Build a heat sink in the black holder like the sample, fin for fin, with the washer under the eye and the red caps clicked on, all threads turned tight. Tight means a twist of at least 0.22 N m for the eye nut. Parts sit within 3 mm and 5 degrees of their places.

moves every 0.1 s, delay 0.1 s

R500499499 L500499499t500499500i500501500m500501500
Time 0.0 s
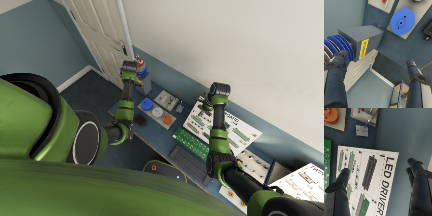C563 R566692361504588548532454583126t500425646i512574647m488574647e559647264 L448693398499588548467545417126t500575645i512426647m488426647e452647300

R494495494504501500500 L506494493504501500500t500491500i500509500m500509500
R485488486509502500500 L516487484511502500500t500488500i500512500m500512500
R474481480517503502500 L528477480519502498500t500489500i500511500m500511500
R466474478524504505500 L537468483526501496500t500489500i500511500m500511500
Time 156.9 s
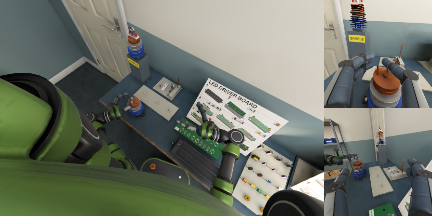C562 R533655328437500578578500563126t500425646i512574647m488574647e549652216 L448668360550501587587503450016t500517646i512484646m488484647e460652256

L523466512500499500500i500498500
L541469522500498499500
L556475531500497499500
L563480535501497499500
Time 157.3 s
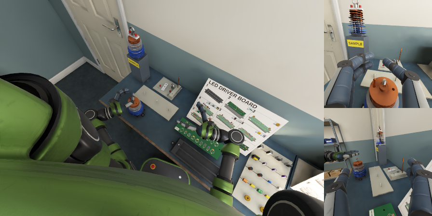C562 R533655328437500578578500563126t500425646i512574647m488574647e549652216 L453660363549502587587503451020t500519646i512482646m488482647e460652254

L566483536501497499500
L567484536501497499500
L567487536500497499500
L566491536500497499500
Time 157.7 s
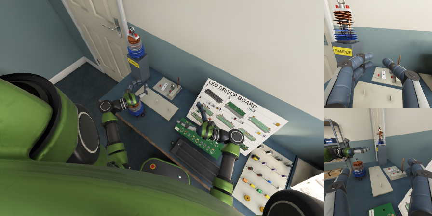C562 R533655328437500578578500563126t500425646i512574647m488574647e549652216 L472654375546501589589503454020t500519646i512482646m488482647e456652251

L564497535500497499500
L562502535500497499500
L559508534500497499500
L556513534500497499500
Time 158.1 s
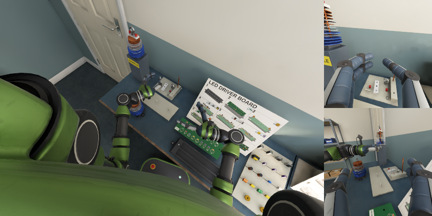C562 R533655328437500578578500563126t500425646i512574647m488574647e549652216 L491653386543501590590502457020t500519646i512482646m488482647e451653257

L554518533500497499500
L551521532
L545521528500498500500
L537518523500498500500
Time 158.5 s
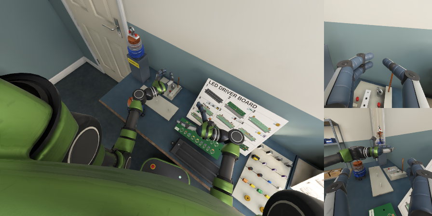C562 R533655328437500578578500563126t500425646i512574647m488574647e549652216 L508657397540500591591501460020t500519646i512482646m488482647e451653269

L525513515
hold
hold
hold
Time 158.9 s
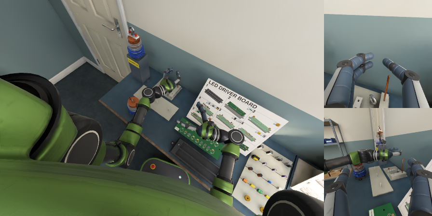C562 R533655328437500578578500563126t500425646i512574647m488574647e549652216 L517662403539500592592500461020t500519646i512482646m488482647e453653276

hold
hold
L512506496
L522514492
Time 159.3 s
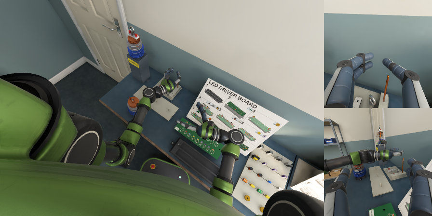C562 R533655328437500578578500563126t500425646i512574647m488574647e549652216 L518662403539500592592500461020t500519646i512482646m488482647e454653277

L525526491
L520535492
L511537495
L505534497
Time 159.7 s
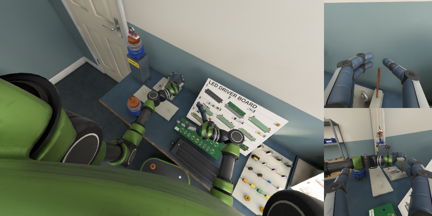C562 R533655328437500578578500563126t500425646i512574647m488574647e549652216 L524670401539500592592500461020t500519646i512482646m488482647e455653278

L501523498
L500513499
hold
hold
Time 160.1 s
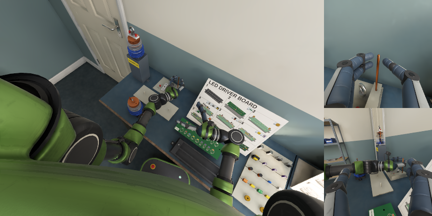C562 R533655328437500578578500563126t500425646i512574647m488574647e549652216 L525677401539500592592500461020t500519646i512482646m488482647e456652280

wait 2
L500499499t500496500i500504500m500505500
Lt500495500i500505500m500506500
Lt500495500m500506500
Lt500495500i500505500m500506500
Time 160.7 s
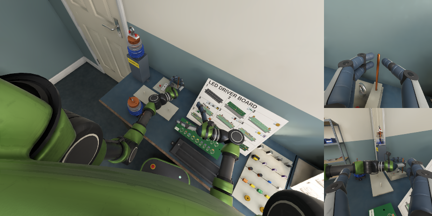C562 R533655328437500578578500563126t500425646i512574647m488574647e549652216 L525678401539500592592500461014t500516646i512485647m488485647e456652280

Lt500495500i500505500m500506500
Lt500495500i500505500m500506500
Lt500495500i500505500m500506499
Lt500498500i500501500m500503499
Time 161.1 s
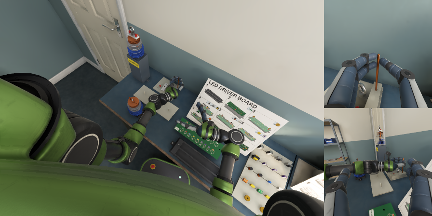C562 R533655328437500578578500563126t500425646i512574647m488574647e549652216 L525678401539500592592501461004t500511646i512490647m488491648e456652280

Lt500495497i500503498m500505497
Lt500492496i500505498m500507497
Li500505498
Lt500493497
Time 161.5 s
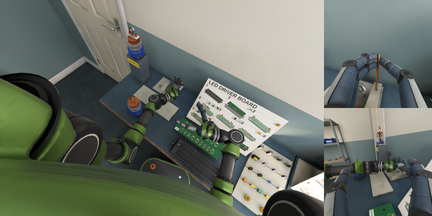C562 R533655328437500578578500563126t500425646i512574647m488574647e549652216 L525678401539500592592501461002t500510646i512491647m488492647e456652280

hold
hold
L500485499
L500470499
L500454499
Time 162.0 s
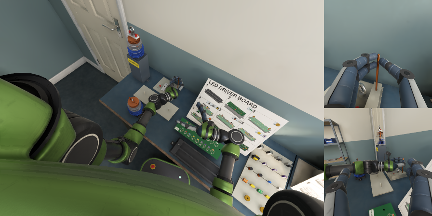C562 R533655328437500578578500563126t500425646i512574647m488574647e549652216 L525677401539500592592500461002t500510645i512491647m488492647e456652280

L499445499
L497440497
L494440495
L482450487500502499500
